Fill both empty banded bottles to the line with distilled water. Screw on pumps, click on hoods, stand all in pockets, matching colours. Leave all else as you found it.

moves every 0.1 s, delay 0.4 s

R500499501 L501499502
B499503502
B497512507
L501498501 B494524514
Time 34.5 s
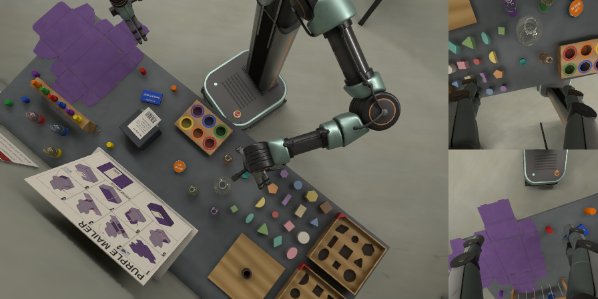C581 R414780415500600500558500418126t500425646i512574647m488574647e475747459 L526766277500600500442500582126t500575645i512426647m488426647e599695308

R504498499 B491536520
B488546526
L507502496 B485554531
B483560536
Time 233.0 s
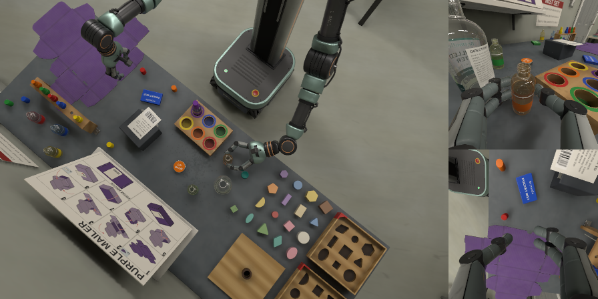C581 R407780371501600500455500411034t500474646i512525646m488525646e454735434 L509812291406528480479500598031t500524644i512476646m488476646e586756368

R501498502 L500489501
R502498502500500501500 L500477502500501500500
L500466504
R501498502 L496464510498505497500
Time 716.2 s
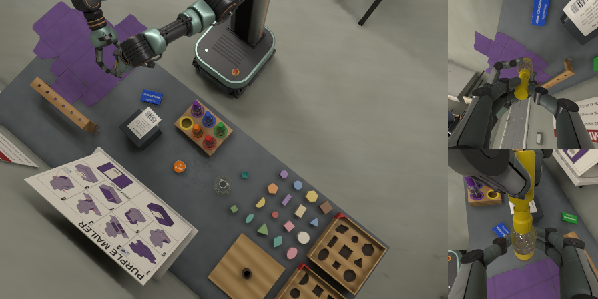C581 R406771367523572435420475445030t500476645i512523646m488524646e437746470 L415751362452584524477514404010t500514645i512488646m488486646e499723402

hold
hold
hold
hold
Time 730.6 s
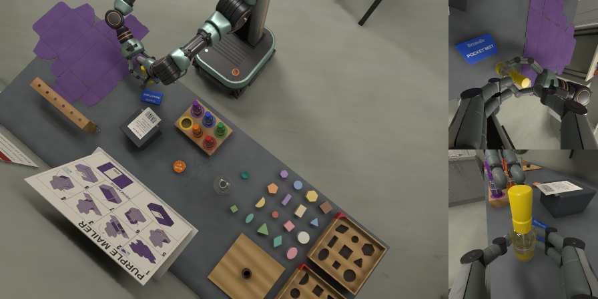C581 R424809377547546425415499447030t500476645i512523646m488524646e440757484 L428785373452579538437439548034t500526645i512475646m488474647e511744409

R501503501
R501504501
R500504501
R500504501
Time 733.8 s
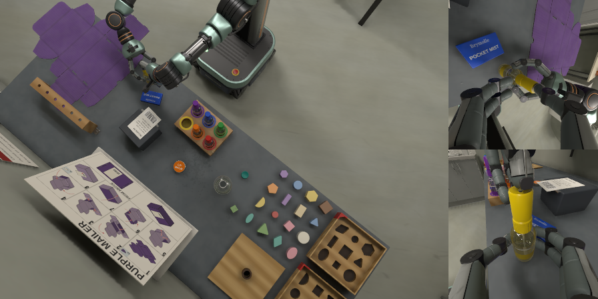C581 R424812377547546425415499447030t500476645i512523646m488524646e439756483 L429793372452579538437439548035t500526645i512475646m488474647e512744409

L502505500
L503507500
L503509500t500497500
L503511500
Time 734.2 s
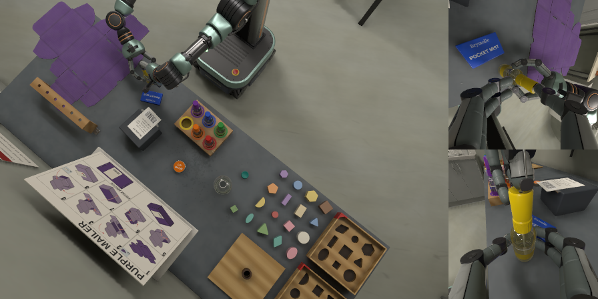C581 R424812377547546425415499447030t500476645i512523646m488524646e439756483 L429794372452579538438439548035t500527646i512475646m488474647e512744409

L503513500t500494500
L504515501t500492499
L504516501t500489499
L504518501t500487498
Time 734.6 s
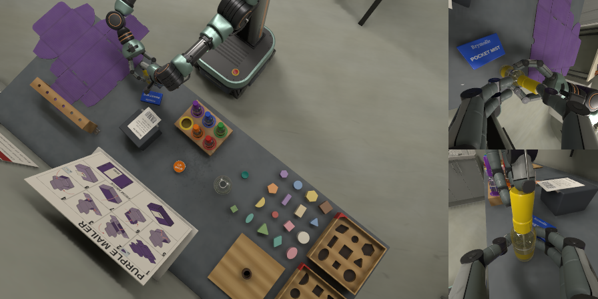C581 R424812377547546425415499447030t500476645i512523646m488524646e439756483 L429795371451578538438438548040t500531646i512475646m488474647e512743408

L504520501t500484498
L504521501t500482498
L504521501t500479497
Lt500476497
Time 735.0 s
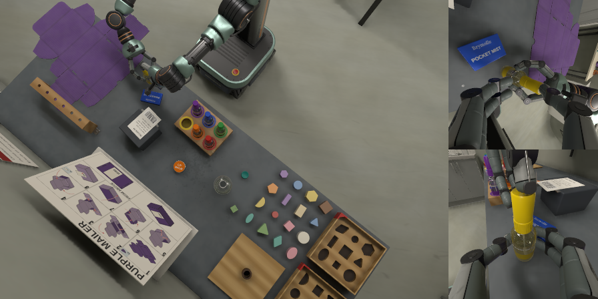C581 R424812378546546425415499447030t500477645i512524646m488524646e439756483 L430796371449577538440436548044t500535646i512475646m488474647e512743407

Lt500474496
Lt500472495
Lt500470495
Lt500468494
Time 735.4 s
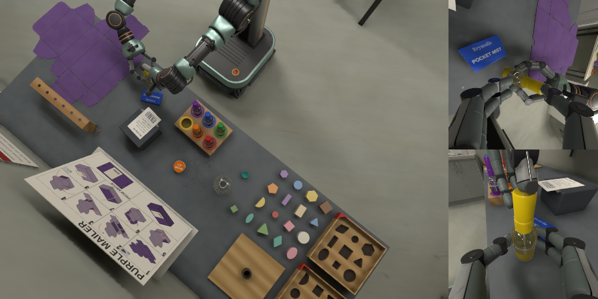C581 R424812378546546425415499447030t500477645i512524646m488525646e438756482 L430796370448576539441435548046t500537646i512475646m488474647e513742406

Lt500467493
R500499500 L503518503t500467492
L503515503
L502511504t500469492
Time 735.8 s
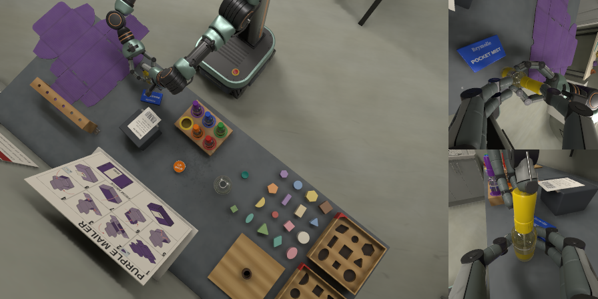C581 R424812378546546425415499447030t500477645i512524646m488525646e438756482 L430796371448576539441435548043t500535646i512475646m488474647e513742406

L501506504t500471492
L501502504
L501498503
L501496503t500482493
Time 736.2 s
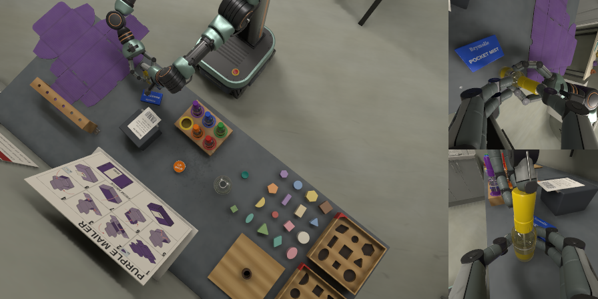C581 R424812377547546425415499447030t500477645i512524646m488525646e438756482 L429795371448576539441435548036t500528646i512475646m488474647e512743406

L500495503t500487494
L500496503t500495497
L500497502499500499500t500502500
Lt500515505
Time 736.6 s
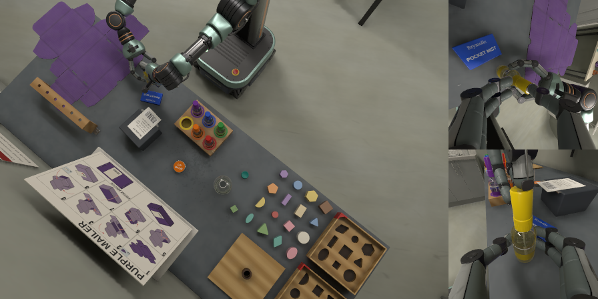C581 R424812377547546425415499447030t500477645i512524646m488525646e439756483 L428792372451578538438438548019t500511642i512475646m488474647e511743408

Lt500518506
Lt500516504
Lt500509502
hold
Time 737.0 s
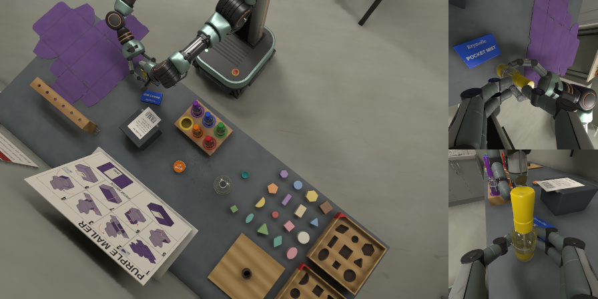C581 R424812377547546425415499447030t500477645i512524646m488525646e439757483 L428791373452579537437439548018t500510641i512475646m488474647e511743409

hold
hold
hold
hold
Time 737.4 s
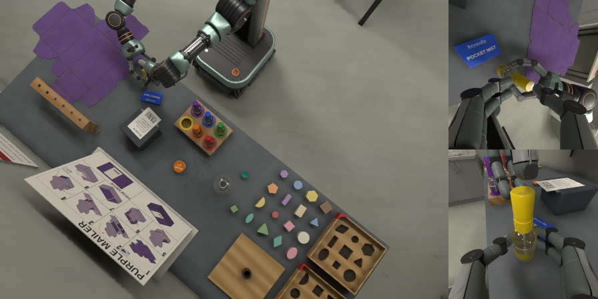C581 R424812377547546425415499447030t500477645i512524646m488525646e439756483 L428791373452579537437439548034t500525645i512475646m488474647e511743409

hold
L503493500
R501498501 L505484498
R501493501 L508471495499501500500
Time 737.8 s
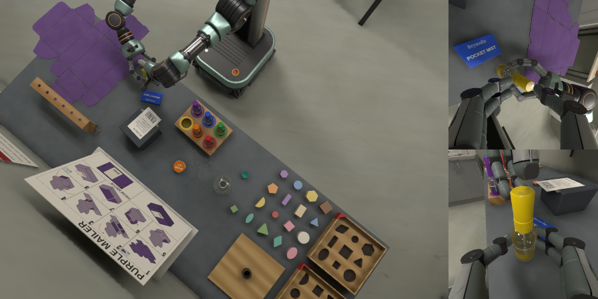C581 R424812377547546425415499447030t500477645i512524646m488525646e439756483 L428791373452579537437439548034t500526645i512475646m488474647e511743409

R501486501 L509460492497505502500
R497474498501500502500 L506455490489517506500
R493464495502499505500 L502456489481531510500
R486457491504499510500 L498460490476539511500
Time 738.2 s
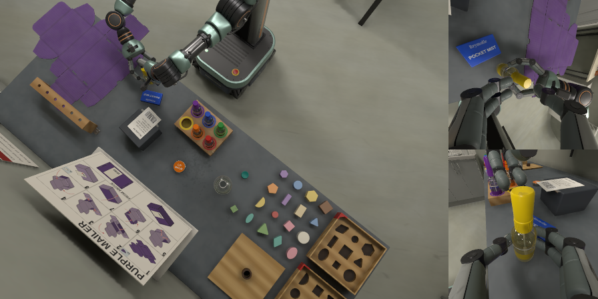C581 R424811377547546425415499447030t500477645i512524646m488525646e439757483 L429785371452580537437439549034t500526645i512475646m488474647e511744409

R479452488505499513500 L497461490474542512500
R476450487506499515500 L497462491475541512500
R477451488507500516500 L497463491475542512500
R481453488507501516500 L495465491474542512500
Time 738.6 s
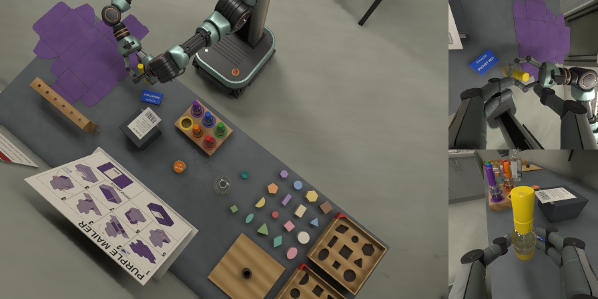C581 R421798375544552427416494446030t500477645i512524646m488525646e441757483 L430768367456583535468449580034t500526645i512475646m488474647e508737404

R484459489506501514500 L493468493474542512500
R488468491504501510500 L488473496474543512500
R493481495503501506500 L484480500476542511500
R497490498 L481490504477541510500
